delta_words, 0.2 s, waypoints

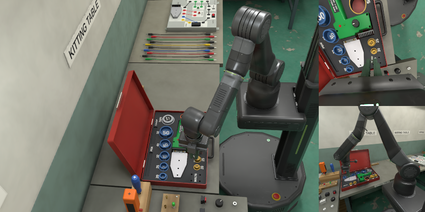R 44 1074 737, 0 100 0, 95 1 -30, 8. Base. Camera 1191, -7 72 69, 100 9 0

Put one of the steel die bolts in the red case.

R right 12 down 11 near 46 tipaway 0 close 8 B500500500
